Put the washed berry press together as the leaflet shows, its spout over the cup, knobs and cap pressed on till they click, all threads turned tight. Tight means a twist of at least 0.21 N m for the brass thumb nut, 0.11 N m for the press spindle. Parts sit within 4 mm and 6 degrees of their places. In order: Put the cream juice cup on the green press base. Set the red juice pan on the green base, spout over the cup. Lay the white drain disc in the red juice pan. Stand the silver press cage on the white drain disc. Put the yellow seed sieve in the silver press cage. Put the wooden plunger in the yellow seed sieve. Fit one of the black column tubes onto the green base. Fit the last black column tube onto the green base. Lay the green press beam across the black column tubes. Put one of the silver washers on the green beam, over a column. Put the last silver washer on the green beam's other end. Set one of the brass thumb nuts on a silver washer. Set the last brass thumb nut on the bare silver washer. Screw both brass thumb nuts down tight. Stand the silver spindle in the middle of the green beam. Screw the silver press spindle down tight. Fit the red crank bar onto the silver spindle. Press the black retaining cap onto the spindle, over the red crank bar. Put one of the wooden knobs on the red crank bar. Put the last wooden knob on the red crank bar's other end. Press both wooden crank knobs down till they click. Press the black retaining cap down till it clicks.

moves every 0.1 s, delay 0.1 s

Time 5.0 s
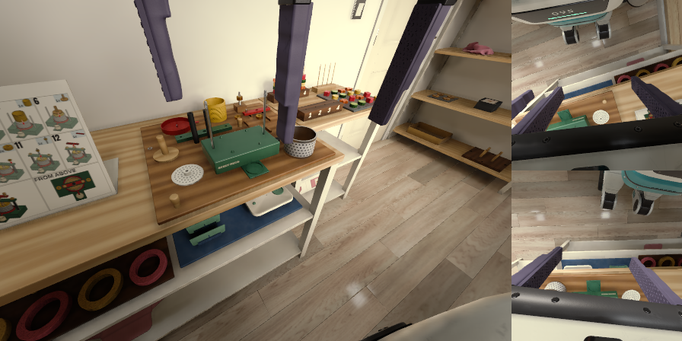C541 R524526303500600499405499468128e594480284 L468509279500600500405500468128e419465227 E481541

hold
R500498500 L500498500
R500494500e500494500 L500494500e500494500
R500487500e500487500 L500488500e500486500
R500482500e500481500 L500482500e500481500
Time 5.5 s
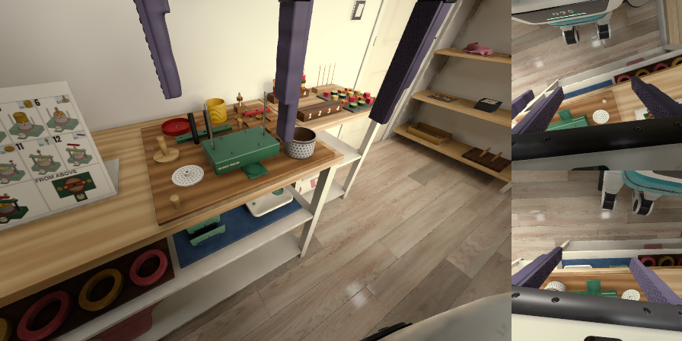C541 R524526303500600499405499468128e593480284 L468509279500600500405500468128e419465226 E481541

R500478500e500479500 L500477500e500480501
R500475500e499478500 L500474500e501479501
R500475500e499479500 L500476500e501479500
R500479500e500479500 L500479500e501480500
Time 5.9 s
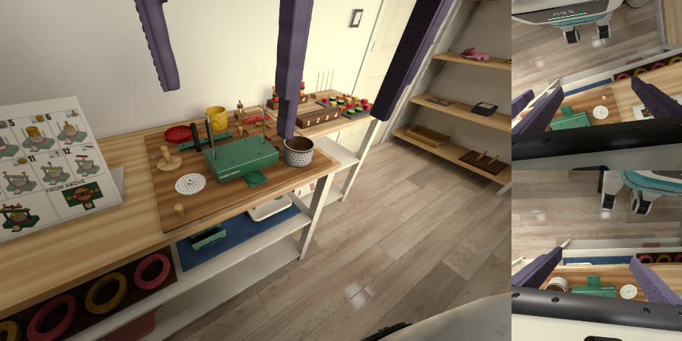C541 R524524303500600499405499468128e593480284 L468507279500600500405500468128e420465227 E481541

R500481500e500480500 L500481500e500480500
R500480500e500480500 L500480500e500480500
R500481500e500480500 L500481500e499480500
R500480500e500480500 L500480500e500480500
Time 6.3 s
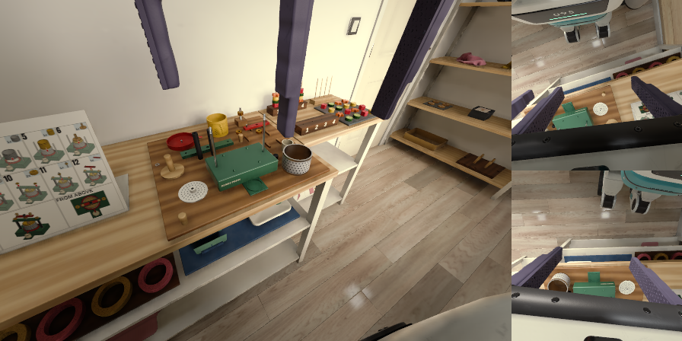C541 R524524303500600499405499468128e593480284 L468507279500600500405500468128e420465227 E481541

R500481500e500480500 L500481500e500480500
R500481500e500480500 L500481500e500480500
R500480500e500480500 L500480500e500480500
R500480500e500480500 L500480500e500480500
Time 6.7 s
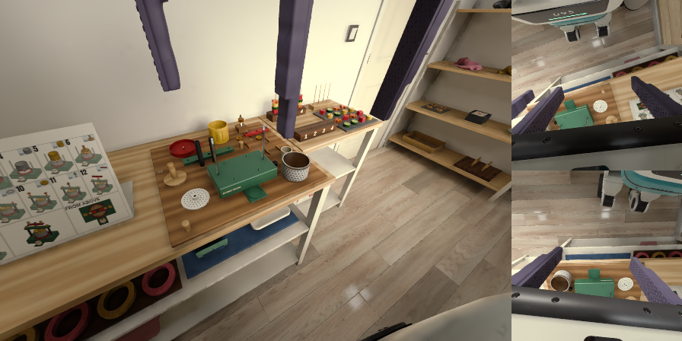C541 R524524303500600499405499468128e593480284 L468507279500600500405500468128e420465227 E481541

R500480500e500480500 L500481500e500480500
R500482500e501481500 L500482500e499480500
R500485500e502481501 L500485500e498480499
R500491500e502486501 L500490500e498485499
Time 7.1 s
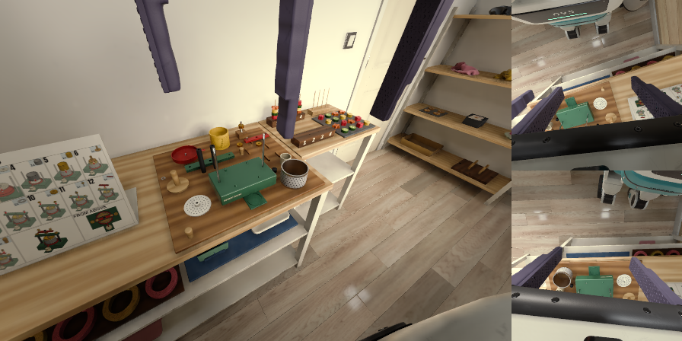C541 R524525303500600499405499468128e593480284 L468509279500600500405500468128e419465227 E481541

R500496500
hold
hold
hold
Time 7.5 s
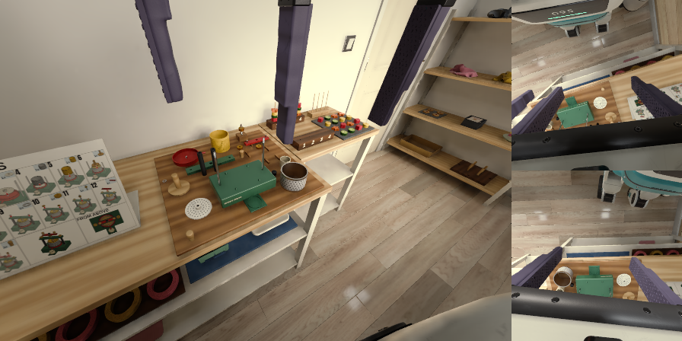C541 R524526303500600499405499468128e594480284 L468509279500600500405500468128e419465227 E481541

hold
B500500498
B500500492
B500500485
B500500478
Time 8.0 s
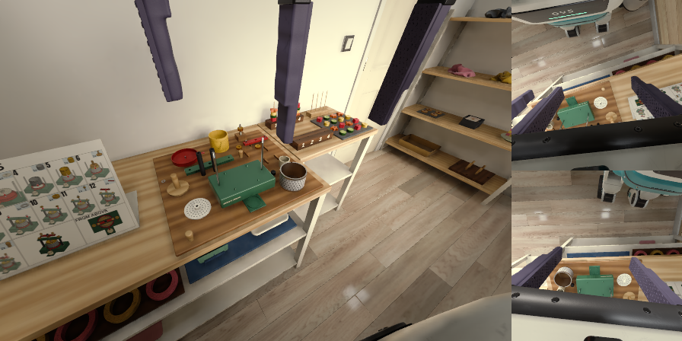C541 R524526303500600499405500468128e594480283 L468509279500600500405500468128e419465227 E481541

R501500500 B500500470
B500500463
B500500457
B500500450
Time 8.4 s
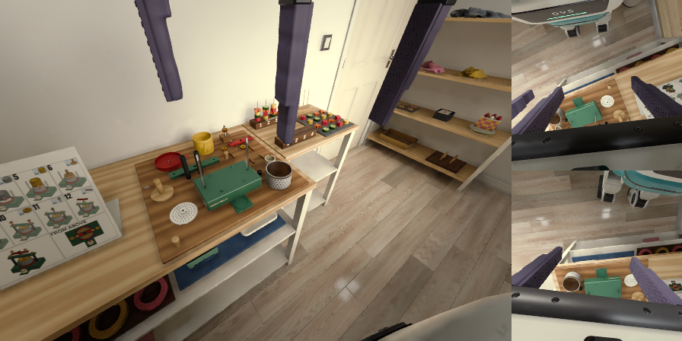C541 R524526303500600499405499468128e595480282 L468509279500600500405500468128e420465228 E481541

B500500444
R501500500 B500500440
L501500500 B500500435
B500500430
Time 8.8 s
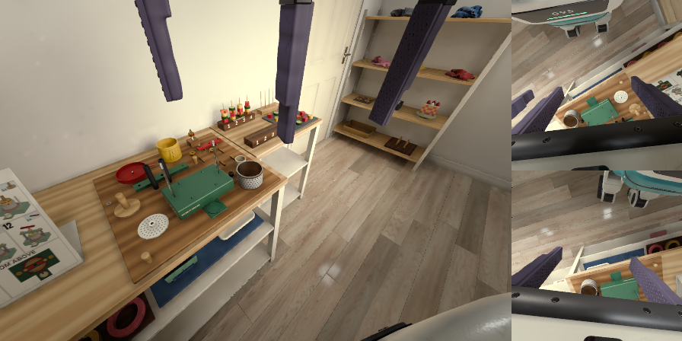C541 R524526303499600499405499468128e596480281 L468509279500600500405500468128e420465229 E481541

B500500427
B499500424
B499500422
B500500421
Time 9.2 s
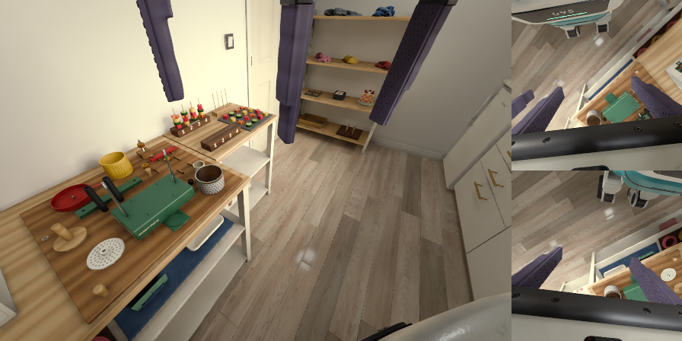C541 R524526303499600499405499468128e596480281 L468509279500600500405500468128e420465229 E481541

B500500420
R500500500 L500500501 B500500419
B500500419
B500500421
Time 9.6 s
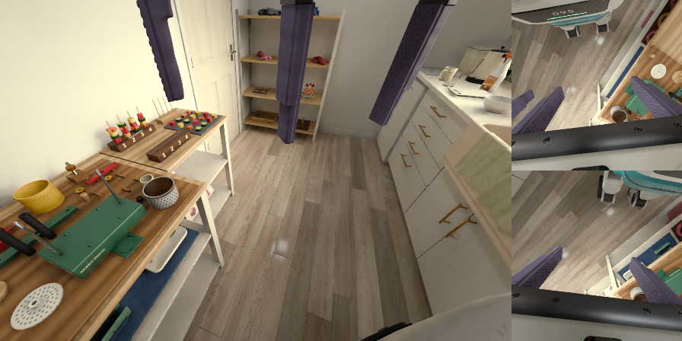C541 R524526303499600499405499468128e596480281 L468509279500600500405500468128e420465229 E481541

B500500423
B500500425
B500500429
B500500433
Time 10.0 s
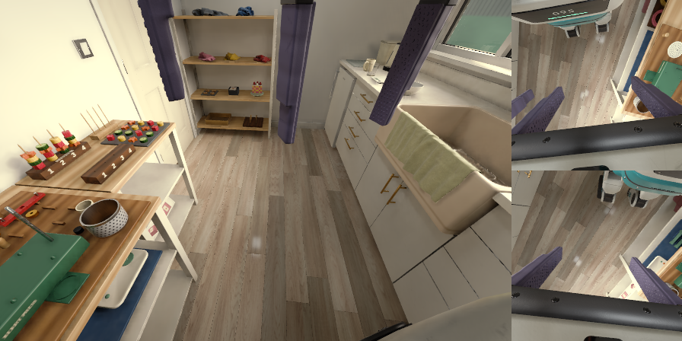C541 R524526303499600499405499468128e596480281 L468509279500600500405500468128e420465229 E481541

B500500437
B500500442
B500500447
R499500500 L499500500 B500500453
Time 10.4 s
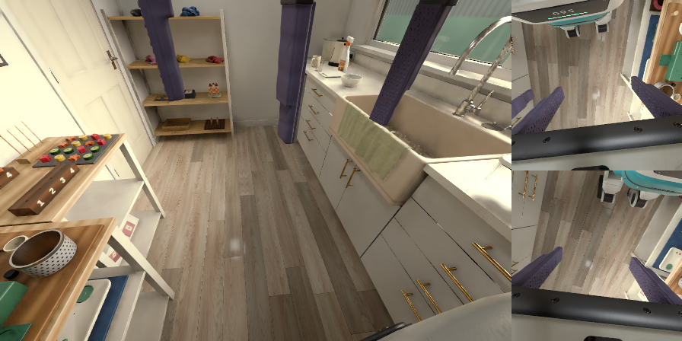C541 R524526303499600499405499468128e595480282 L468509279500600500405500468128e420465228 E481541

B500500460
B500500467
B500500474
B500500481
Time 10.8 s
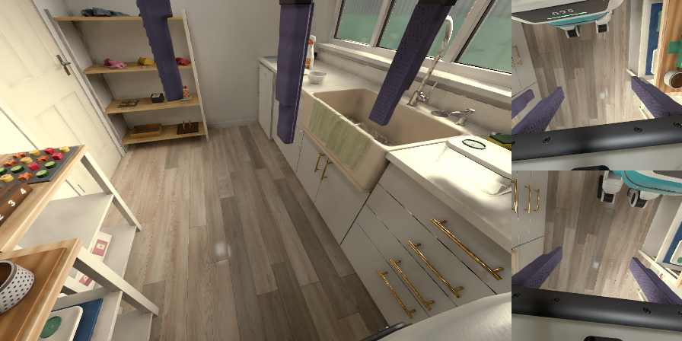C541 R524526303499600499405499468128e594480283 L468509279500600500405500468128e419465227 E481541

B500500488
R499500500 L499500499
B504500505
B513500515
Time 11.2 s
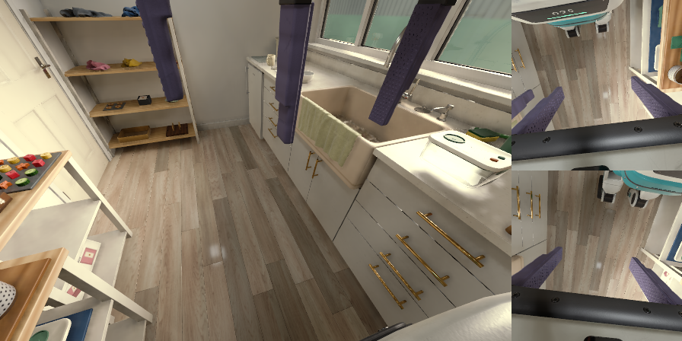C541 R524526303500600499405499468128e593480285 L468509279500600500405500468128e419466227 E481541

B523501526
B533501536
R498500502 B541501545
B547502552
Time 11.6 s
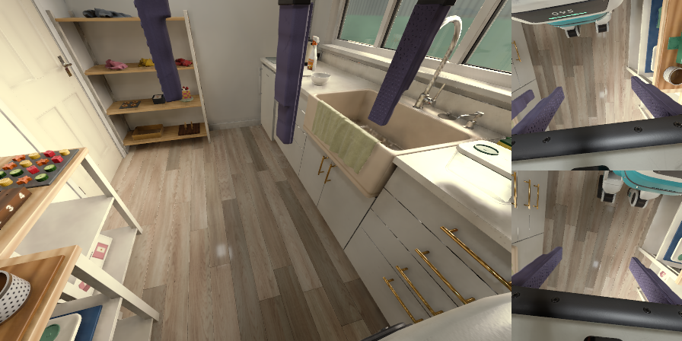C541 R524526303499600500405499468128e591480288 L468509279500600501405500468128e418466227 E481541

L499500501 B553503559
L498500500 B559504565
R498501501 B563504570
B565504573
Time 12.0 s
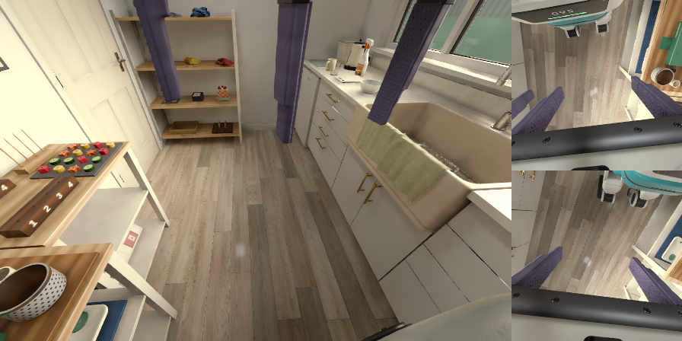C541 R524526303500600499405499468128e590480290 L468509279500600500405500468128e417466227 E481541

B566505575
B567505575
B566505573
B562504570
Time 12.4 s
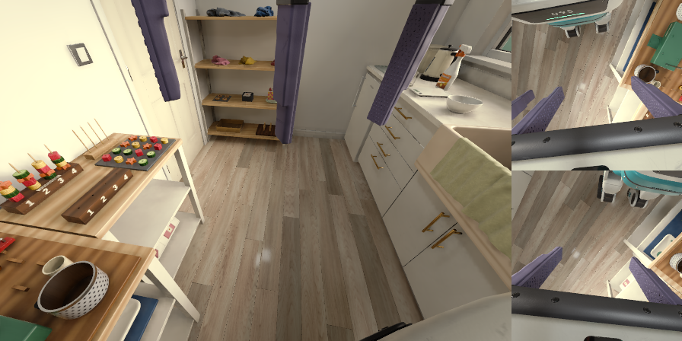C541 R524526303500600499405499468128e590480290 L468509279500600500405500468128e417466227 E481541

B558504565
B553503559
R500499499 B547502552
B540501545
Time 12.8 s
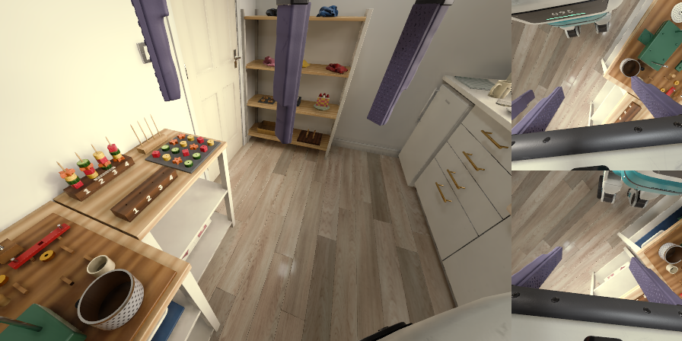C541 R524526303500600499405500468128e591480288 L468509279500600500405500468128e418465227 E481541

B532501536
B523501526
R501499498 B513501515
R502500498 L502499499
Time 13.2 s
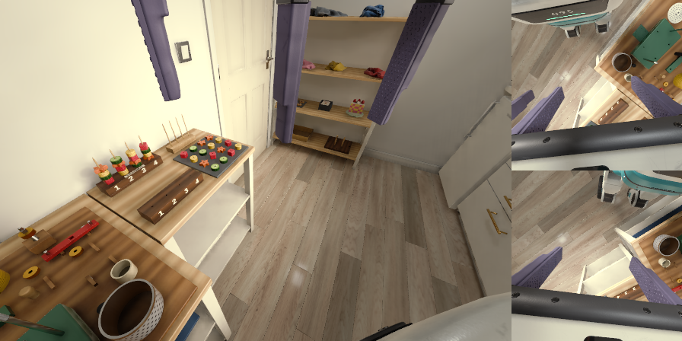C541 R524526303500600499405500468128e593480284 L468509279500600500405500468128e419465226 E481541

hold
hold
hold
R499500501
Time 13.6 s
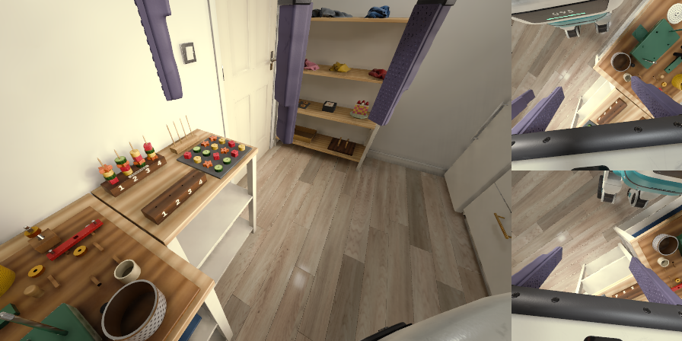C541 R524526303500600499405499468128e593480284 L468509279500600500405500468128e419466227 E481541

hold
hold
hold
hold
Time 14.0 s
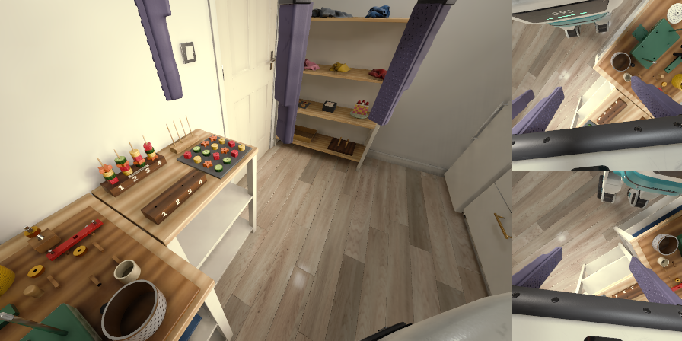C541 R524526303500600499405499468128e594480284 L468509279500600500405500468128e419465227 E481541

E500498
E500486
E500464
E500435
E521427
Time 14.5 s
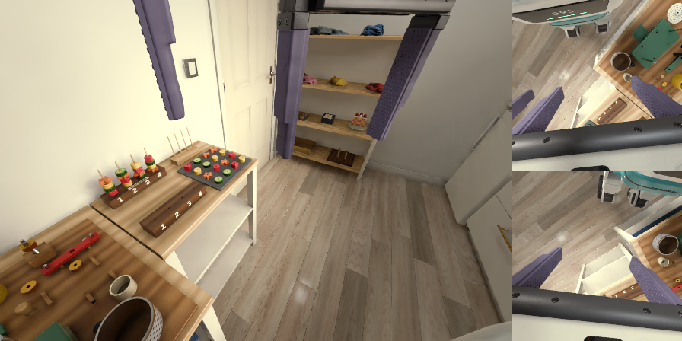C533 R524529302500600499405499468128e594483282 L468512277500600500405500468128e419468225 E481533

E568449
E614475
E645492
E660497
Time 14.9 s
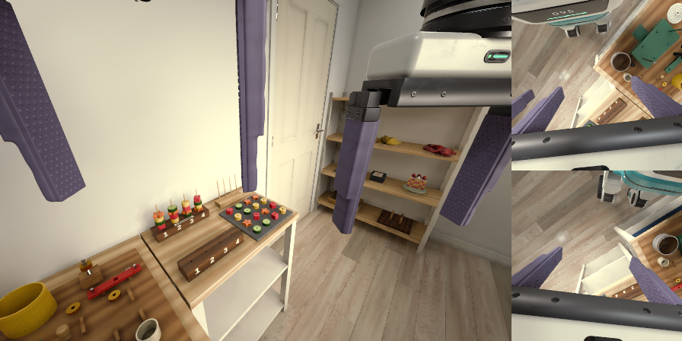C523 R551533285499600500400499508128e608487240 L490516284500600500400500507128e425473255 E504523

E663499
E658500
E605541
E554573
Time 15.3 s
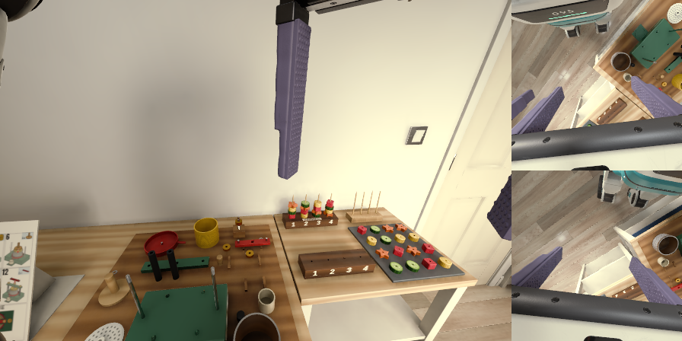C525 R576532240499600500426499568128e593486170 L528515277500600500426500567128e459472295 E542525

E518586
E505570
E502543
hold
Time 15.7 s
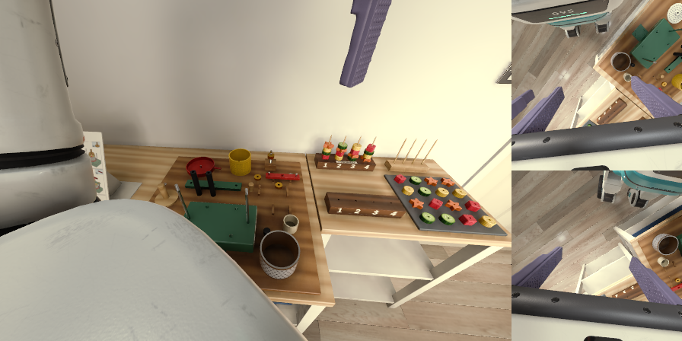C543 R577525238499600500431499572128e589479167 L531508279500600500430500572128e463464301 E546543

hold
hold
hold
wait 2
L500506503500498500460
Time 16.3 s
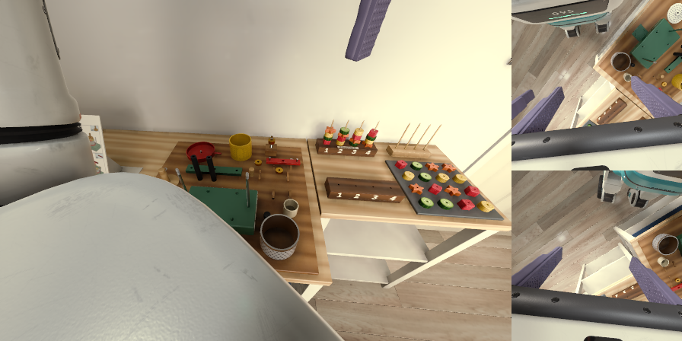C545 R577525238499600500431499572128e589479167 L531507279500600500431500572128e464464301 E546545

L500513507500496500460
L499525513500494500460
L499535517500491500460
L498541521500488500467e493512523
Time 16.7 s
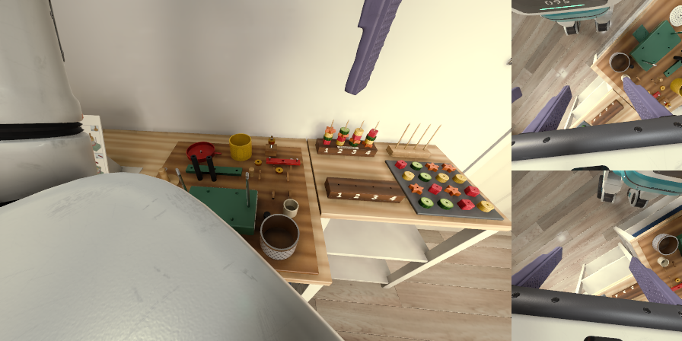C545 R577525238499600500431499572128e589479167 L531518284500600500424500565080e461466306 E546545

L498544523500487500500
L499545523500488500500
L499545523500488500500
L499546523500487500500e498518523
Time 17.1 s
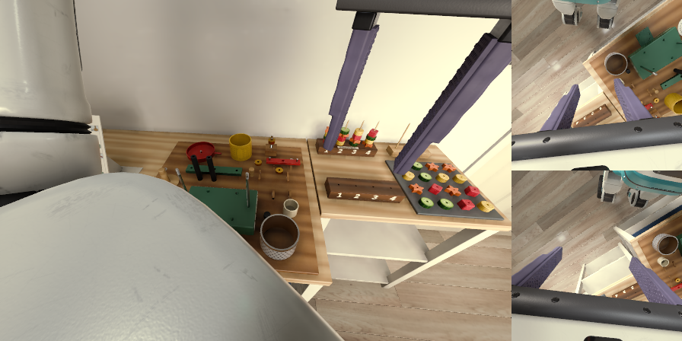C545 R577525238499600500431499572128e589479167 L531538295500600500413500549065e459472316 E546545

L499546523500487500500e499518522
L499545523500488500500e499514516
L498545523500488500500e499512513
L498545523501487500500e501513512
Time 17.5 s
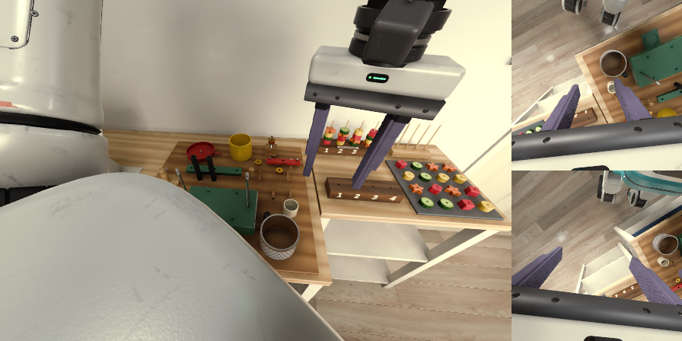C545 R577525239499600500431499572128e589479167 L530559305500600500405500531065e459479324 E546545

L499545523501487500500e502519517
L499545523500488500500e503525522
L499545524500488499500e502530523
L499545523500488499500e501534523
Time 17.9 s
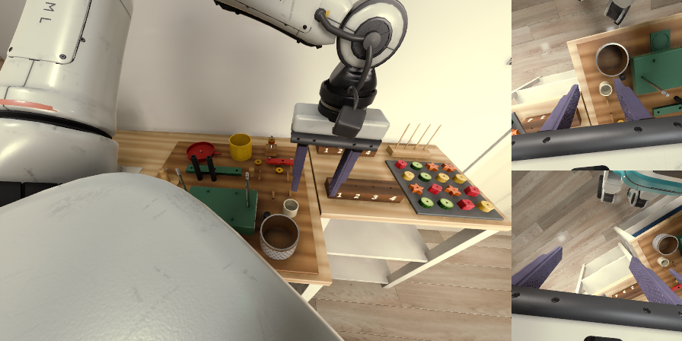C545 R577525239499600500431499572128e589479167 L530580316500600500401500512065e460490333 E546545

L499545523501487500500e501535521
L499545524501487500500e501535518
L499545524500488500500e499536516
L499543523500488499500e499534513
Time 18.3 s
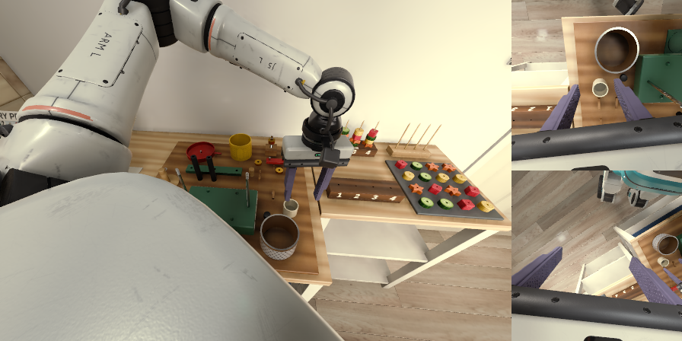C545 R577525238499600500431499572128e589479167 L529600326499600499400499492065e461507342 E546545

L499541522501488499500e500528509
L499535518501490500500e501525507
L499528514501493500500e499524506
L499519509500495500500e500514503
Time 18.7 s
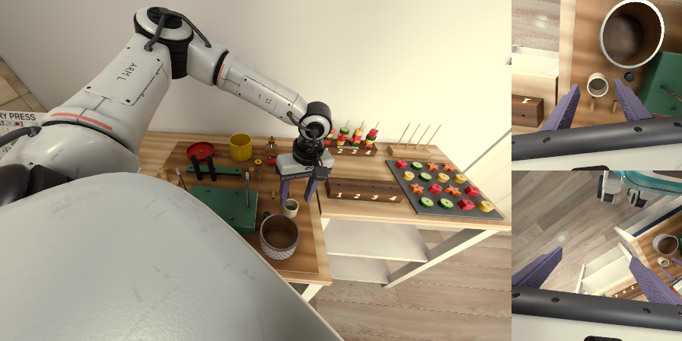C545 R577525239499600500431499572128e589479167 L529616334500600500403500477065e461519345 E546545

L499511504500497500500
L501505501
hold
hold
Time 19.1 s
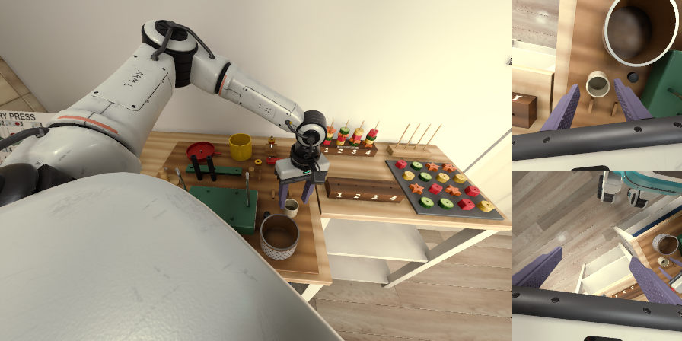C545 R577524238499600500431499572128e589479167 L529619335500600500403500474065e461520346 E546545

hold
L498503501
L497508503
L498513502
L500515501
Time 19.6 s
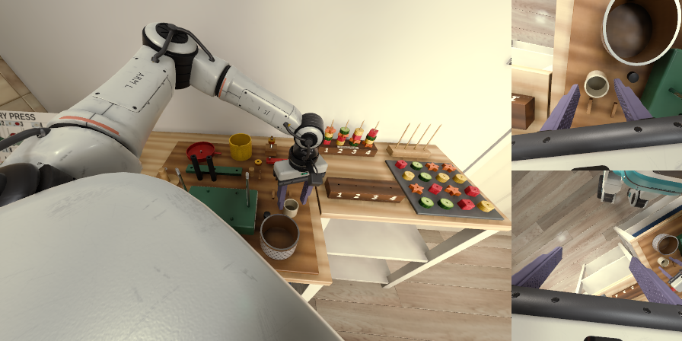C545 R577524239499600500431499572128e589479167 L528622336500600500403499474065e461522346 E546545

L501513500
L500509500
hold
hold
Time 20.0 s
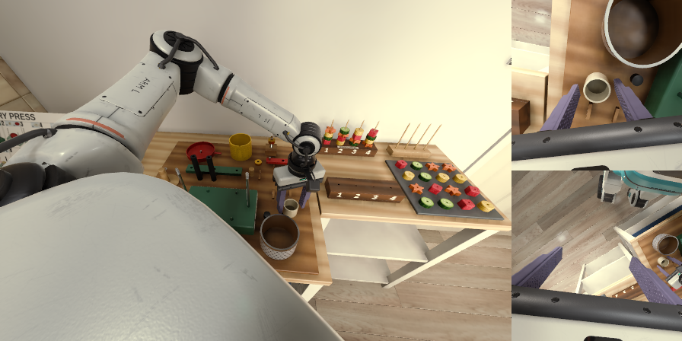C545 R577524239499600500431499572128e589479167 L528627336500600500403500474065e463524346 E546545

L500500500
L500500500500500499477
hold
hold
hold
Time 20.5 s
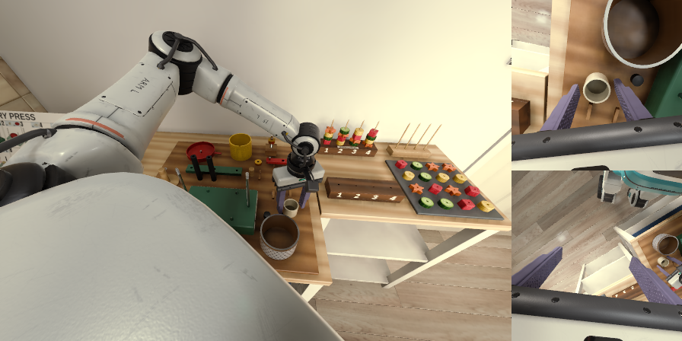C545 R577524239499600500431499572128e589479167 L528627336501600500403500474065e462524346 E546545

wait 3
L500500500500500500494
hold
hold
L500495499500501501500
L499489498500503500500
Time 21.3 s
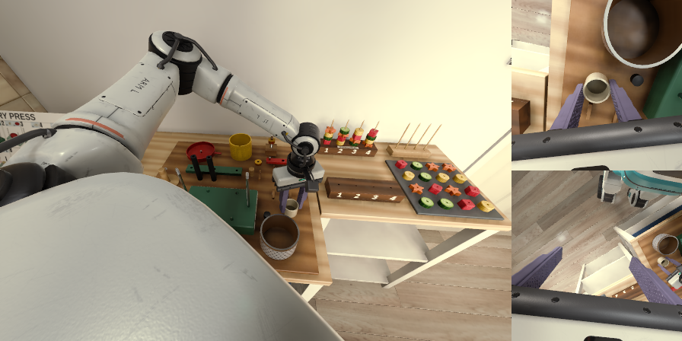C545 R577524238499600500431499572128e589479167 L528626336500600500403500474047e462523346 E546545

L498479496500508500500
L496471494500512500500
L495465491500515500500
L494462489500516500500e487483497
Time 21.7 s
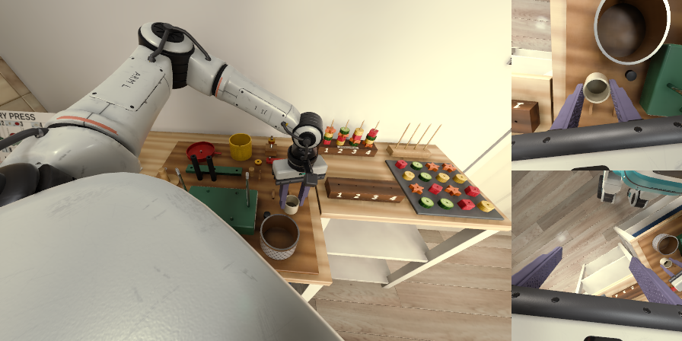C545 R577524238499600500431499572128e589479167 L526616334500600500401500488047e457518346 E546545

L493462487500516501500e489481496
L491464485500516501500e489484496
L490468484500515501500e488486496
L490472483499513500500
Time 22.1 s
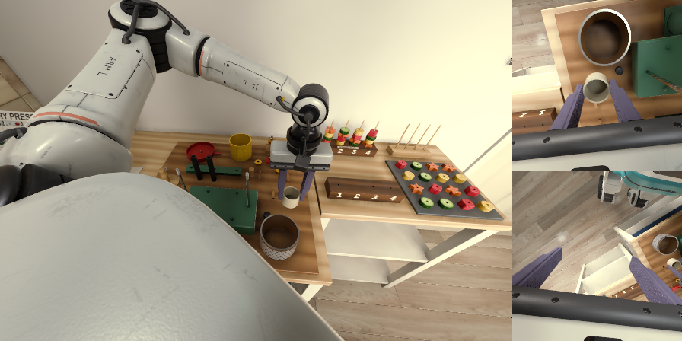C545 R577525238499600500431499572128e589479167 L523599328501600501401500514047e451511344 E546545

L489474480499508500500
L487475478500504501500
L487480479500501501500
L490486482
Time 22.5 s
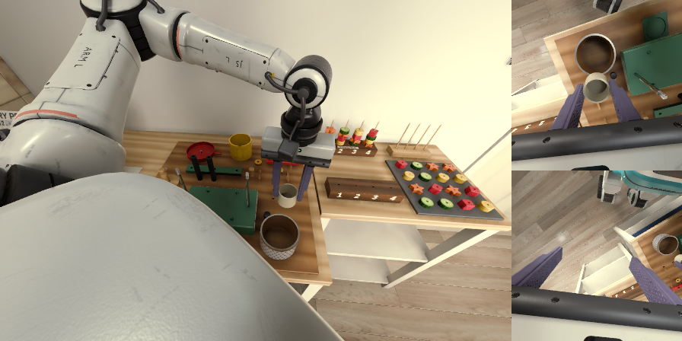C545 R577525238499600500431499572128e589479167 L518589320500600500403500524047e448508342 E546545

L493493487
L495499492
L498502496
hold
